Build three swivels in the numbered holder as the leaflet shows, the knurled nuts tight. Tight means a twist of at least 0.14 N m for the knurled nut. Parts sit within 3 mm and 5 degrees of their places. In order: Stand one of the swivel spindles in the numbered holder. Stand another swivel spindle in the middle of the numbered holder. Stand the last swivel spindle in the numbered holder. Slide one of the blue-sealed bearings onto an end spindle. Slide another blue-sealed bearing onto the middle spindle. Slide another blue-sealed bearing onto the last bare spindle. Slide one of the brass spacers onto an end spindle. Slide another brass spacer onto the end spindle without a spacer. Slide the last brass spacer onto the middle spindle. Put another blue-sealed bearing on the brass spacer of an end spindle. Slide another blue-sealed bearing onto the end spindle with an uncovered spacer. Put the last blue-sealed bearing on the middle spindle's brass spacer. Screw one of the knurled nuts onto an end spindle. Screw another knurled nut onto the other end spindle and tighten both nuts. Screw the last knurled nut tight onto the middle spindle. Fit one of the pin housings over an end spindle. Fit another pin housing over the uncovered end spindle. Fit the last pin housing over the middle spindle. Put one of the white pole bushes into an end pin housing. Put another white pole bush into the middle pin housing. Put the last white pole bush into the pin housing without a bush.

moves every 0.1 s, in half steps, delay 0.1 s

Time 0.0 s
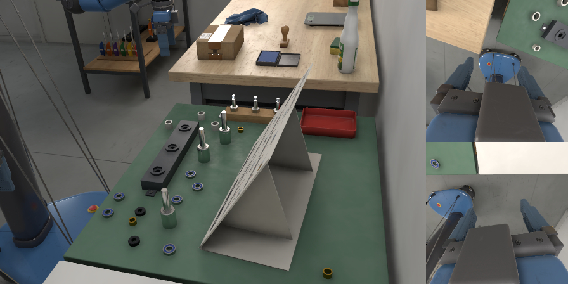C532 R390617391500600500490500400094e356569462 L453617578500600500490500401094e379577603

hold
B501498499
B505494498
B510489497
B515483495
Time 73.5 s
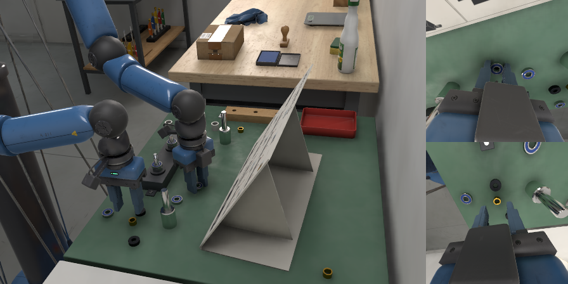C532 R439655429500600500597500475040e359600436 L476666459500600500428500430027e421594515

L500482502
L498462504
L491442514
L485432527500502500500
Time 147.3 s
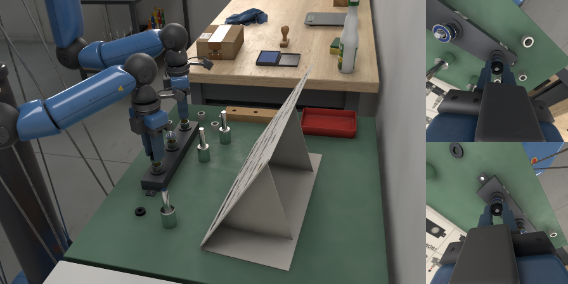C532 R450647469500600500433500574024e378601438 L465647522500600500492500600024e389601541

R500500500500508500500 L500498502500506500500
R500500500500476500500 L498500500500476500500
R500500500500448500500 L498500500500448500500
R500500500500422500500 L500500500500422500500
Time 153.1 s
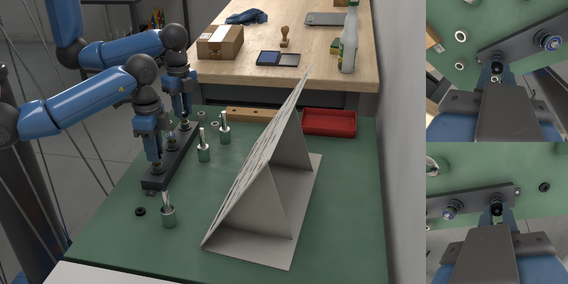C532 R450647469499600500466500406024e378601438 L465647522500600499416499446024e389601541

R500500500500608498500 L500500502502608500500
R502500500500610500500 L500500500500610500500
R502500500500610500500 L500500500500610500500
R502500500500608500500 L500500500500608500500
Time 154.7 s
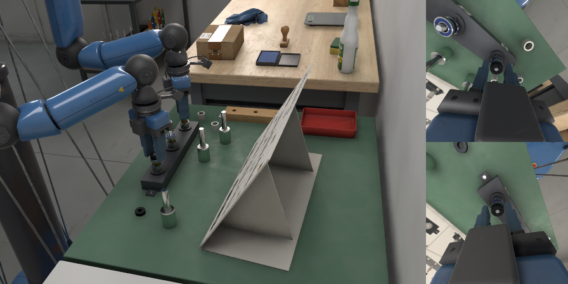C532 R450648469500600500416500554034e378601438 L465647522500600500466500594034e389601541

R500500500500390500500 L500500500500390500500
R500500500500390500500 L500500500500390500500
R500500500500392500500 L500500500500392500500
R500500500500392500500 L500498500500392500500
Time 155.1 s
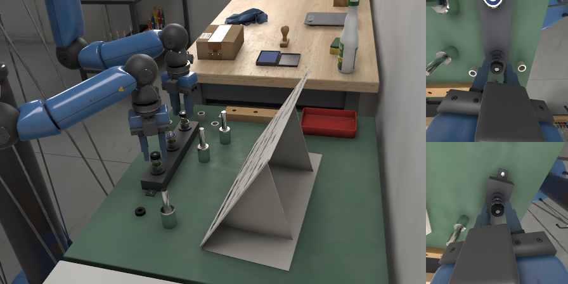C532 R450648469500600500401500485034e378601438 L465648522500600500412500548034e388601542

R500500500500392500500 L500498500500392500500
R500500500500392500500 L500500500498392500500
R498498500500390500500 L500500500498390500500
R498498500500392500500 L500500500500392502500
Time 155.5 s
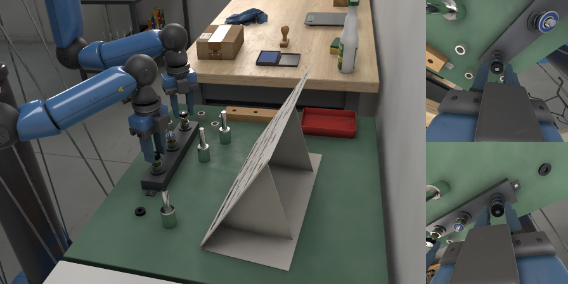C532 R450648469500600500452500412034e378601438 L465647522501600500409500459034e388601542

R500500500500392500500 L500500500500392502500
R500500500500392500500 L500500500500392500500
R500500500500392500500 L498500500500392500500
R500500500500390500500 L498498500500392500500
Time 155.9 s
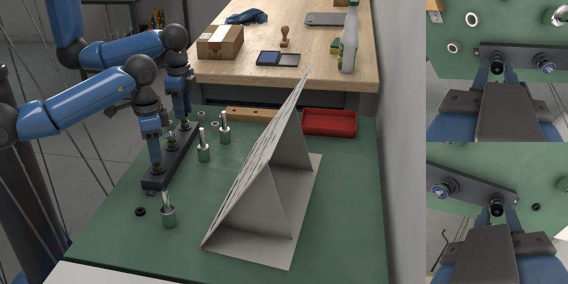C532 R450648469500600500533500405034e378601438 L465648522500600500469500405034e389601541

R500500500500392500500 L500498500500392500500
R500498500500392500500 L500500500500390500500
R500500500498392500500 L500500500498390500500
R500500500498392500500 L500500500498392500500
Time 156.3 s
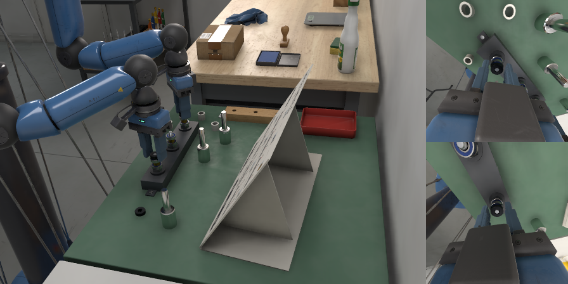C532 R450648469500600500592500460034e378601438 L465647522500600500549500413034e389601542

R500500500500392500500 L500500500500392500500
R500498500500390500500 L500500500500392500500
R500498500500390500500 L500498500500392500500
R500500500500392500500 L500498500500392500500
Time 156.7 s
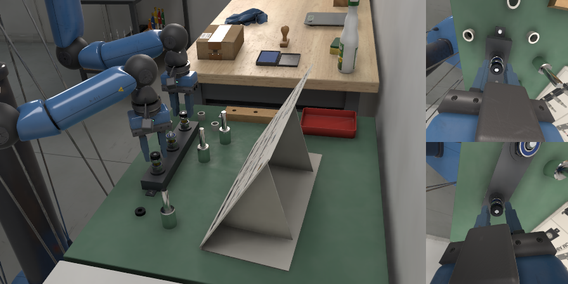C532 R450648469500600500591500541034e378601438 L465648522500600500597500477034e388601542

R500500500500392500500 L500500500500392500500
R500500500500392500500 L500500500500392500500
R500500500500396500466 L500500500500394500466
R500500500500412500500 L498500500500412500500
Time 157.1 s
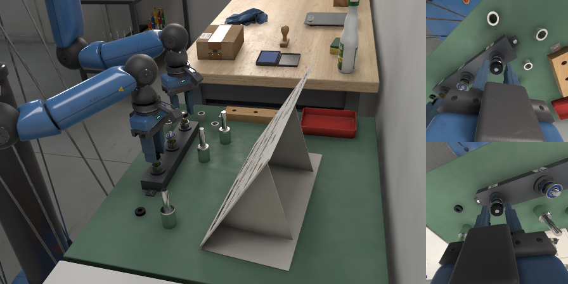C532 R450648469500600500541500591034e378601438 L465647522500600500588500547034e389601541

R500500500500434500500 L498500500498436500500
R498498500500464500500 L500500500500464500500
L500500500500488500500
R500500500
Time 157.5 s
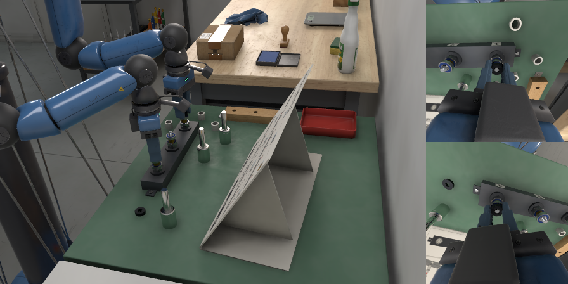C532 R450648469500600500482500598024e378601438 L465648522500600500545500589023e388601541

hold
hold
hold
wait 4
R500498500500524500500 L500500500500524500500
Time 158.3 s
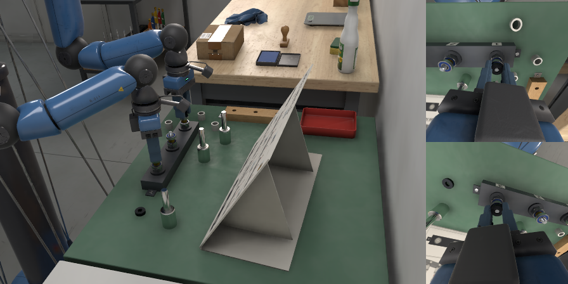C532 R450648469500600500482500598024e378601438 L465648522500600500545500589023e388601542

R500498500500554500500 L500500500500554500500
R500500500500580500500 L500500500500580500500
R500500500500598500500 L500500500500598500500
R500498500500606500500 L500500500500606500500
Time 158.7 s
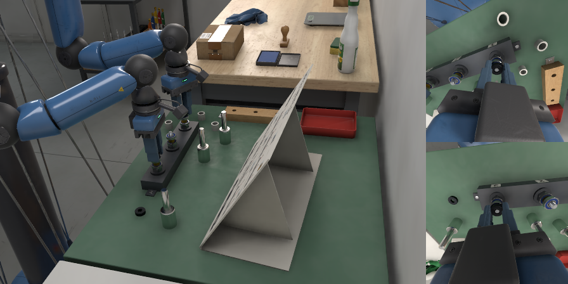C532 R450648469500600500528500596024e378601438 L465648522500600500580500559023e388601541

R500498502500608500500 L500500500500608500500
R500498502500610500500 L500500500500610500500
R500498502500608498500 L500500500500608500500
R500498502500608498500 L500500500500608500500
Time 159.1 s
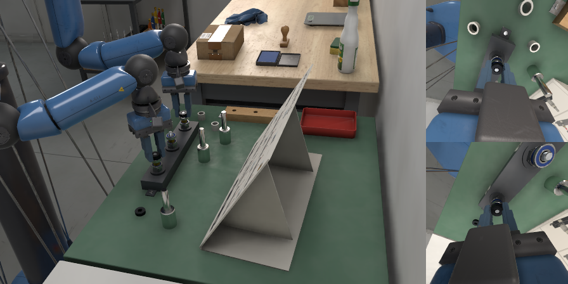C532 R450648469499600500585501553024e378601438 L465648522500600500600500491023e389601541

R500498502502608500500 L500500500500608500500
R502498502502608500500 L500500500500608500500
R502498500500608500500 L500500500500608500500
R502498500500608500500 L500500500500610500500
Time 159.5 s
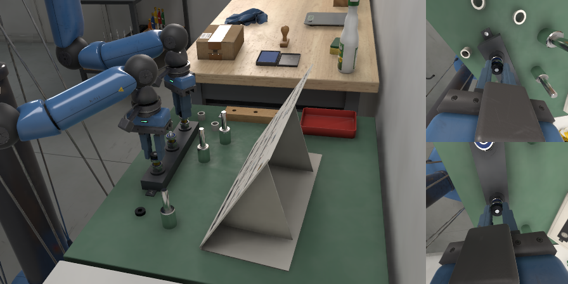C532 R450648469499600500593501464024e378601438 L465648522500600500553500415023e388601541

R500498500500608498500 L500500502500608500500
R500498500500610498500 L500500502500608500500
R500498500500608500500 L498500502502608498500
R502498500500608500500 L498500500502608498500
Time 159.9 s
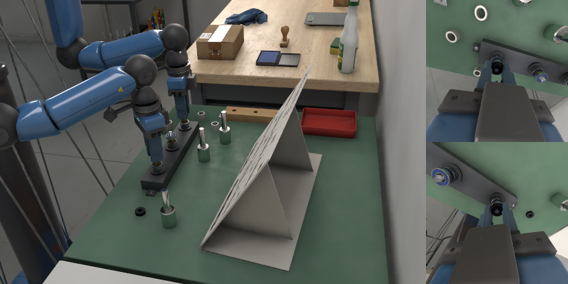C532 R450648469500600500537500407024e378601438 L465648522500600499473499404023e389601541

R500498500500610500500 L500500502502610500500
R500498500500610500500 L500500502502610500500
R500498500500608500500 L500500502502608500500
R500498500500608500500 L500500500502608500500
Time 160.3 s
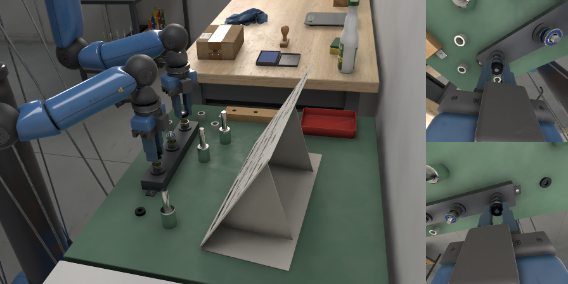C532 R450648469500600500456500410024e378601438 L465648522500600500411500455023e388601542

R500500500500608500500 L500500500500608500500
R500500500500610500500 L500498502500610498500
R500498500500610500500 L500498502500610498500
R500498502500608500500 L500498500500608500500
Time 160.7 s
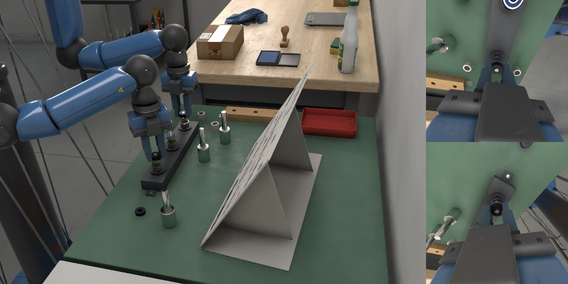C532 R450648469500600500404500472024e378601438 L465648522500600500407500536023e388601542

R500498502500608500500 L500498500500608500500
R500498502500608500500 L500498500500608500500
R500498500500604498510 L500498500500604500510
R500498500500588498500 L500498500500588500500
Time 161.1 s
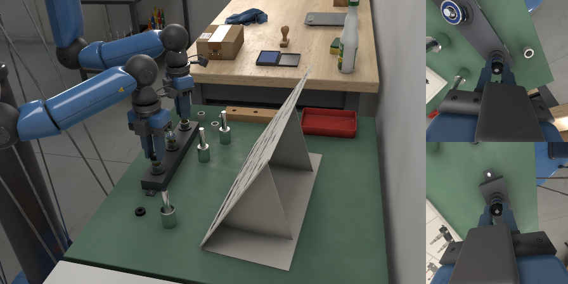C532 R450648469499600500414500551024e378601438 L465648522500600500462500593023e388601541

R500498500500566500500 L500498500500566498500
R500498500500536500500 L500498500500536498500
R500500500500508500500 L500498500500508500500
R500500500500476500500 L498500500500476500500
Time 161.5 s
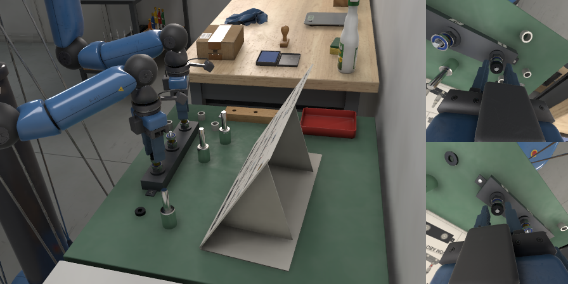C532 R450647469500600500441500581034e378601438 L465648522501600500502500600033e388601542

R500500500500448500500 L500500500500448500500
R500500500500420500500 L500500500500422500500
R498500500500402500500 L500500500500402502500
R498500500500394500500 L500500500500392502500
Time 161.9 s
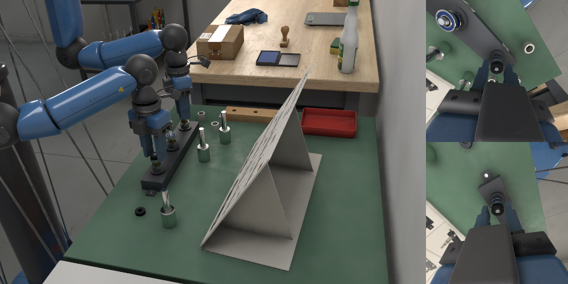C532 R450648469500600500416500554034e378601438 L465648522501600500466500594033e388601542

R500500500500390500500 L500500500500390500500
R500500500500390500500 L498500500500392500500
R500498500500392500500 L498500500500392500500
R500498500500392500500 L500498500500392500500
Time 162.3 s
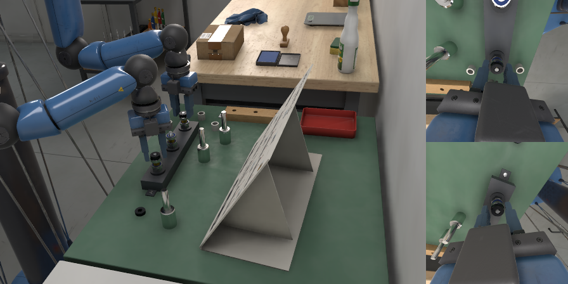C532 R450648469500600500403500475034e378601438 L465648522500600500408500539033e388601542

R500500500500392500500 L500498500500392500500
R500500500500392500500 L500500500500392500500
R500500500500392500500 L500500500500392500500
R500500500500392500500 L500500500498390500500
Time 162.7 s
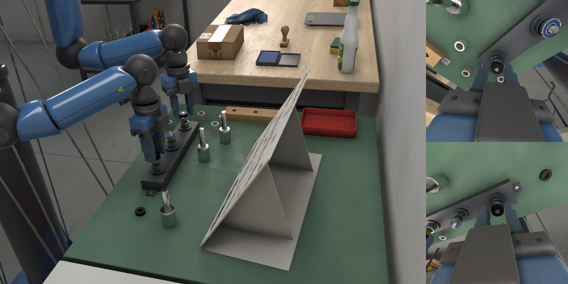C532 R450648469500600500462500407034e378601438 L465648522500600500414500450033e388601542

R500500500500392500500 L500500500498392500500
R500498500500392500500 L500500500500392500500
R500498500500392500500 L500498500500392502500
R500500500500392500500 L500498500498392500500
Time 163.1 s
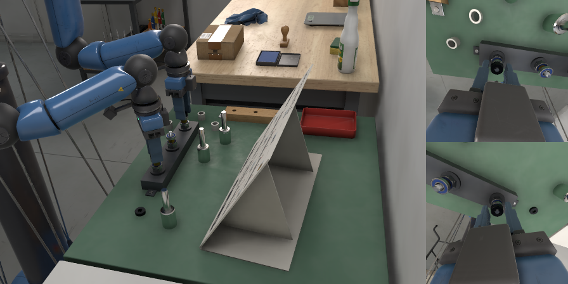C532 R450647469500600500543500409034e378601438 L465648522500600500479500402033e388601542

R500500500500392500500 L500500500500392500500
R500500500500390500500 L500500500500392500500
R500500500500392500500 L500500500500392500500
R498500500500392500500 L498500500498390500500
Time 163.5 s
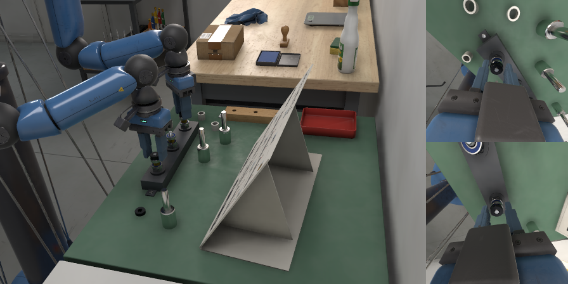C532 R450648469500600500596500470034e378601438 L465648522500600500557500418033e388601542

R498498500500392500500 L500500500498392500500
R500498500500392500500 L500498500500392500500
R500500500500392498500 L500498500500392500500
R500500500500392498500 L500500500500392500500
